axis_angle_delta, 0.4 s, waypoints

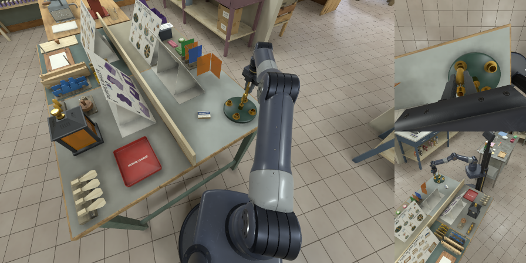R 732 35 964, 0 1 -100, -68 -73 -1, 19. Base. Camera 11 168 1590, 53 11 -84, 21 -98 0

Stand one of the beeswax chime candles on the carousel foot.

position: -0.1 0.0 -0.4; rotation: 0.03 0.08 -1.00 0.6; gripper: 1.6
base: 0.0 0.0 0.0
